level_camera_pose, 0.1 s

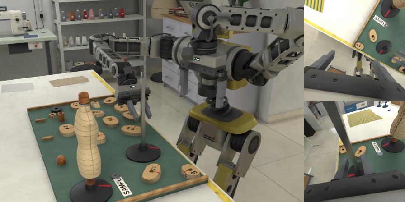R -31 462 1014, 37 50 -78, -90 0 -43, 35. L 130 326 836, 0 100 0, -67 0 74, 110. Base. Camera 613, 0 38 93, 100 0 0
R492615503537550422410500457035 L532582459500600500433500574110 B500500500

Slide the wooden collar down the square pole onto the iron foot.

R491615505 L532581459
